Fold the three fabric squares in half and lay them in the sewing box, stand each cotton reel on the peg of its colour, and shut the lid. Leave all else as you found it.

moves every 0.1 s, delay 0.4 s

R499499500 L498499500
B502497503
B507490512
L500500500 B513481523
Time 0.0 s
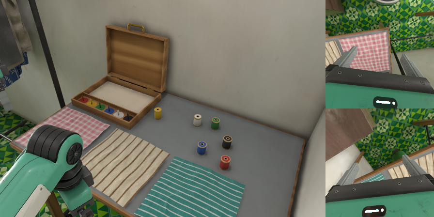C538 R453643332500600500435500576110e414607248 L371627420499600500435499576110e298586474

B520472534
B526463544
B531456552
B535452558
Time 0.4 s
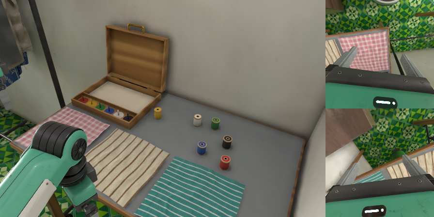C538 R457643337500600500432500573110e422607252 L372626422500600500432499573110e298586473

B538449563
B539448565
B539449563
B537451561
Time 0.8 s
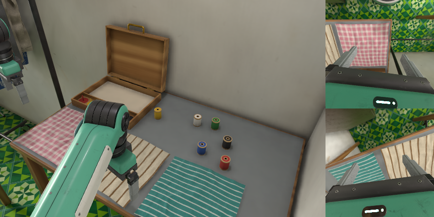C538 R477643359500600500422500562110e455607270 L381627430499600500422499562110e299586470

B534454557
B529459550
B524467540
B517475530
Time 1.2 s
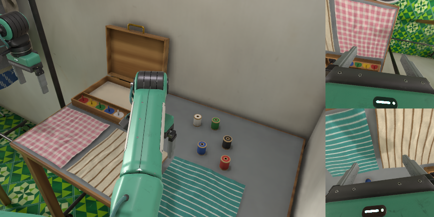C538 R497644392499600500411500546110e492607301 L389627443499600500411499546110e300586467

B511484520
hold
hold
hold
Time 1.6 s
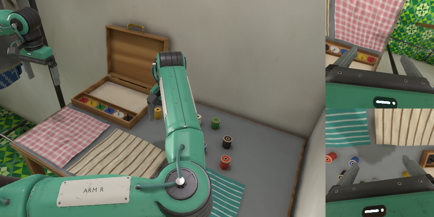C538 R506644416499600500406500534110e513607324 L392627453499600500406499535110e301586465

hold
hold
hold
R498498499
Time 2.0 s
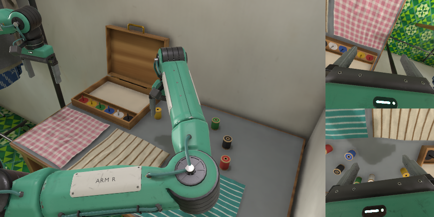C538 R506643418500600500406500533110e514607327 L391626453499600500406500533110e301586465

hold
hold
hold
R492499499500503500497 L499499499500498500497
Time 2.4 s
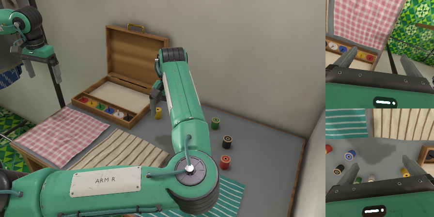C538 R506643418500600500406500533110e514607327 L392627454499600500406499533110e301586465

R485499499500506501493 L498499498500495500493
R480498500499507502500 L497500498499494499500
R479498500499508502494 L497500498499493499494
R476499500500510501500 L497500498499492500500
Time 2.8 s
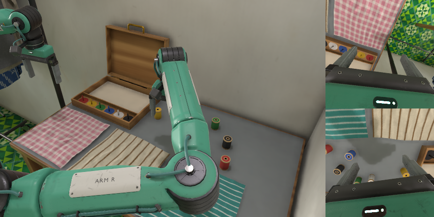C538 R505643418499600500406500535107e514607327 L392627454499600500405499532107e301586465

R474499499500511502495 L498500498499492500495
R473499499499512503500 L498501497499491499500
R472500499499512503494 L497501497499490499494
R471500499499513502500e499494505 L496502498499490500500
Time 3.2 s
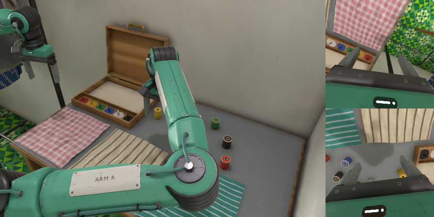C538 R496643418497600499412498547097e514607328 L391627453500600499402500522097e300586465

R470500500499514503494e498491507 L497502497499489500494
R469499500499515503500e499495508 L497503497499488499500
R469500500499515503495e499496508 L497503497499488499495
R469501500499516503500 L496504497499488499500
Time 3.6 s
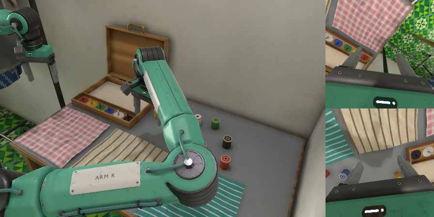C538 R485644418493600499422495562086e514605330 L391628452501600497400501508086e299586464

R469501500499516503494 L497505496499488499494
R469501499499516504500 L497506496499487499500
R470501500499517504495 L497507496498487500495e496499500
R471502500499517503500 L497508496498486500500
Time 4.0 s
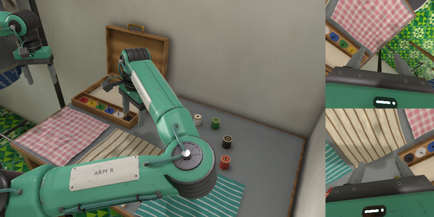C538 R472644418489599499439494579075e513603333 L390630451502600496401502490075e297586464

R472502500499517503496 L496508496499486499496
R472503500499518504500 L496510496499486499500
R473503501499518504497e498493507 L497510497498487499497
R475503501499517504500 L497511496498487499500
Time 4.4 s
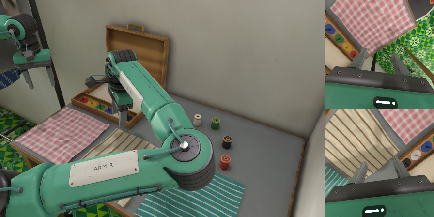C538 R459645418484599501461493592064e513601336 L389633450504600494405502470064e295585464

R476503500499517504497 L497511496499486499497
R477504500499517503500 L497512496499486499500
R478504501499517503500 L497512496499487499500
R479505501499517503500 L497513497499487500500
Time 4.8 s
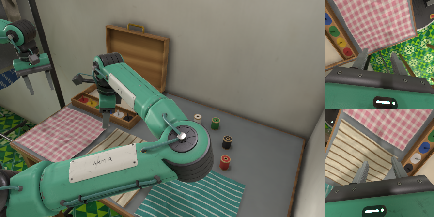C538 R448647419479598504487493599057e512598339 L388638448506600493413502451057e293586465

R481505500499517503497 L497513496498487500497
R483506500499516503500e498495505 L497513496498488499500e497501500
R484506501500515503500e498495505 L497514496499488499500
R485505500500515503500e498496505 L497514496499488499500
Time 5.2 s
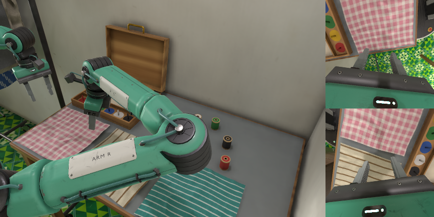C538 R439649419476597508513495599054e511597343 L387644447508599493425502434054e291587465

R487505500499514503500e498497506 L498513497499489499500
R488506501499513503500 L498513497499490500500
R489507501499511502500 L498514497499491500500
R491512500500507501500 L497517497
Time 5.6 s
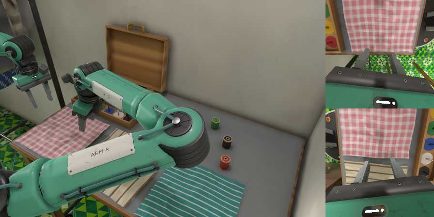C538 R432652419474596513536497593051e510595345 L387650445511599493439501421051e290588465

R491518499 L497520497500498499500
R493522499 L498522497
R494524500e499506512 L498524497
R495523500e499504510 L498522497
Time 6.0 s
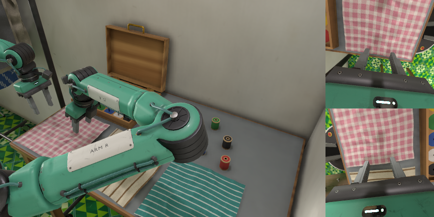C538 R428656420474595515551500586051e510594348 L386657444512599493449500414051e289590466

R496519499 L498518498
R498511499 L499510499
L499503499
L499499499
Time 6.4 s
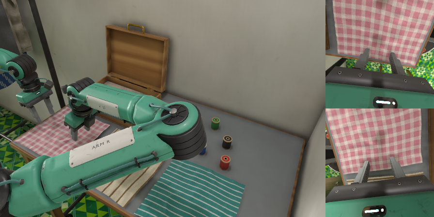C538 R425667420474595516551500586051e509596352 L385667443512599493449500414051e290595467

hold
hold
hold
R498498499
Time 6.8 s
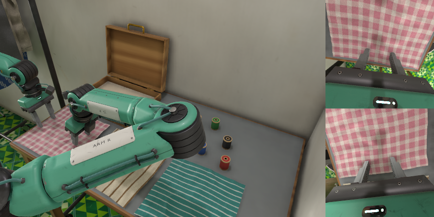C538 R425670420473595516551500586051e509598353 L385670443512599493449500414051e290596468

L498498499
hold
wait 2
R499501500 L500501500
R499503499 L500503500
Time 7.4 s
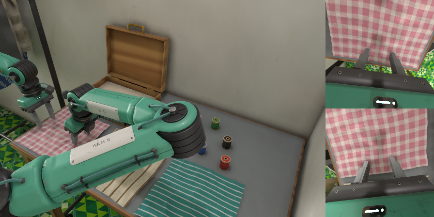C538 R425669420474595516551500586051e509597353 L385669443512599493449500414051e290596468

R499504499 L499505500
R499505499 L499506500
R498506499 L499507500
R498507499 L499507500
R498505499 L499505500
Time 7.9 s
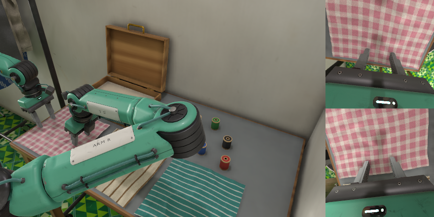C538 R424671420473595516551500586051e509598353 L385671443512599493449500414051e290597468

R499503499 L499503500
R499501499 L499501499
L499500499
R499501499500500500497
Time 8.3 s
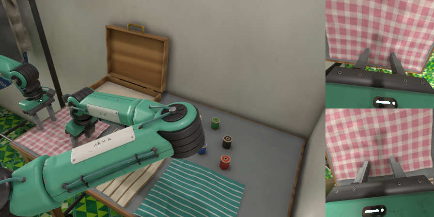C538 R424674419474595516551500586051e509599354 L385674444512599493449500414051e291599469

hold
hold
hold
L499501500
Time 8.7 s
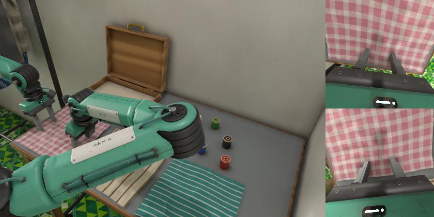C538 R424674419473595515551500586048e510599354 L385674443512599493449500414051e291599469

hold
R500501500500500500503 L499501500500500500497
L499501500500500500496
hold
L500501500500500500503
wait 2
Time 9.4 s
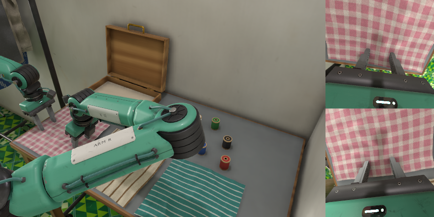C538 R424674419473595515551501586050e510599354 L385674443512599493449500414047e291599469

R499501500500500499490 L499501499501500500490
R499501500500500499490 L499501499500500500490
L499501500500500500500
L500501500500500500503
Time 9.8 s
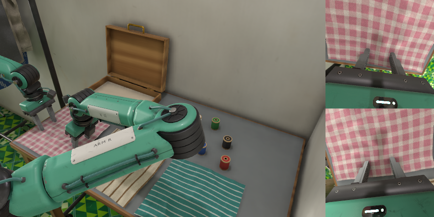C538 R424674419473595515551501586051e510599354 L385674444512599493449500414050e291599469

R500501500501500500494 L500501500500500500495
hold
hold
hold
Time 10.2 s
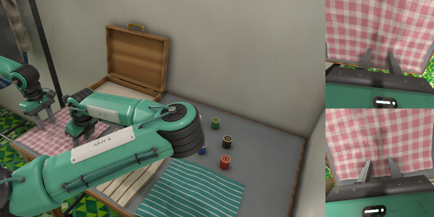C538 R424674419474595515551500586041e509599355 L385674443512599493449500414043e291599469

R500501500500500500492 L499501499500500500492
hold
hold
R500501500500500499493 L499501500500500500493
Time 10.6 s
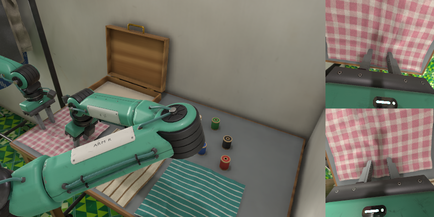C538 R424674419473595516551500586035e510599354 L385674444512599493449500414036e291599469

hold
hold
R500501500501500500492 L500501499500500500492
hold
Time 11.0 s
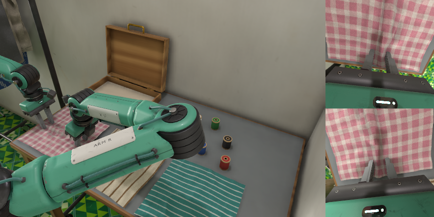C538 R424674419473595515551500586021e510599354 L385674443512599493449500414021e291599469

R499501500500500500500
hold
R499501500500500500495 L499501500500500499495
hold
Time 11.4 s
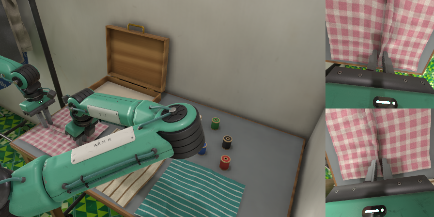C538 R424674419473595516551500586014e510599354 L385674443512599493449500414014e291599469

hold
R500501500
R500501500500500500495 L500501500500500500495
hold
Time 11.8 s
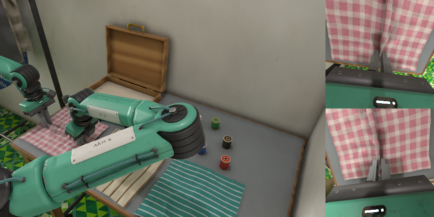C538 R424674419473595516551500586008e510599354 L385674443512599493449500414008e291599469

hold
hold
hold
hold
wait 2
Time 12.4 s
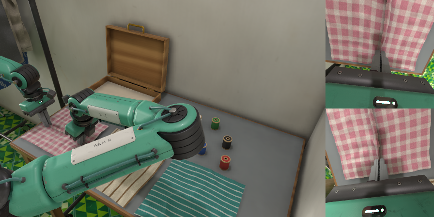C538 R424674419473595515551501586002e510600354 L385674443512599493449500414002e291599469

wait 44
R500496500 L499497500e500496499
R500491500 L499492500
R499487500 L500487500
R499484499 L499484499
R499482500 L499482500
R500481501e498490497 L500480500
R500480501 L500479501
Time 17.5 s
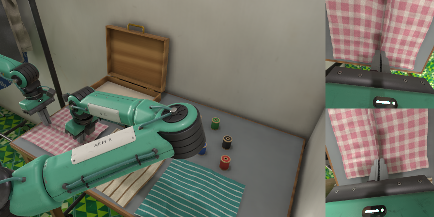C538 R424671420473595516551500586002e510598353 L385672444512599493449500414002e290597468

R500478500 L500478501
R500476501501500499500 L500476501501500500500
R501474501 L501475501502500500500
R502473502502500499500 L502474502502500499500
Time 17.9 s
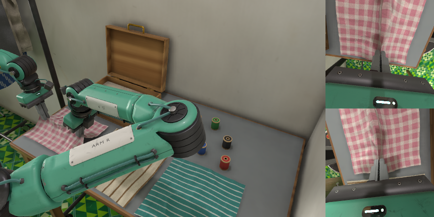C538 R424663420473595516551500586002e509595351 L385663444512599493449500414002e289593467

R503473503502500499500 L503472503502500498500e499486494
R503473503502500498500 L503473503502500499500
R504473503502500498500e497490495 L504474503503500499500
R505476504503500498500e497491495 L505476504503500498500
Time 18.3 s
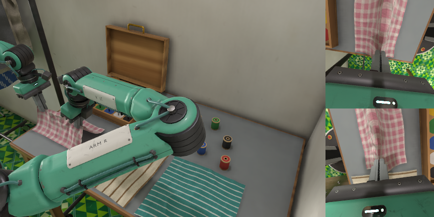C538 R425652421474595517551498586002e508592349 L386653445513599495449502414002e289589465

R506479505503500498500e498494497 L506478505503500498500
R508481507504500498500e499496496 L508481507504500498500
R510483508504500498500 L510484508505500497500
R513485509504500497500 L512485509505500497500
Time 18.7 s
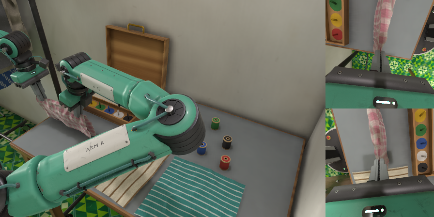C538 R427641423477595521551494586002e507588346 L389642447515599498450506414002e289583463

R515486510505500497500 L514486511505500497500
R515488511505500497500 L515488511504500497500
R515489511504500497500 L515489511504500497500
R514491511504500497500 L514491511504500498500
